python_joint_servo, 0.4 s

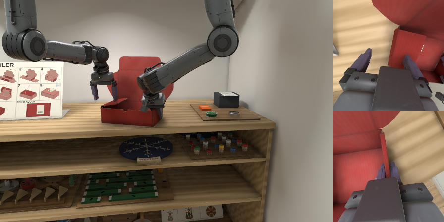R joints 7 22 -72 84 44 -61 47, 372 -136 30, 51 -21 -83, -27 -96 8, 15. L joints 0 6 -20 92 -21 -77 25, 437 116 104, 20 -5 -98, -28 -96 -1, 93. Torso joints 757. Base. Camera -718 -128 324, 97 -4 -24, -4 -100 0
right.servo_j([0.128, 0.384, -1.258, 1.466, 0.768, -1.064, 0.821])
right.gripper.move(0.015)
left.servo_j([-0.002, 0.112, -0.352, 1.613, -0.362, -1.346, 0.443])
left.gripper.move(0.093)
torso.move(0.757)
base.move(0.000, 0.000, 0.000)

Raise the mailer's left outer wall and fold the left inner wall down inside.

right.servo_j([0.141, 0.362, -1.282, 1.417, 0.787, -1.065, 0.814])
right.gripper.move(0.010)
left.servo_j([-0.001, 0.110, -0.346, 1.613, -0.366, -1.349, 0.440])
torso.move(0.756)
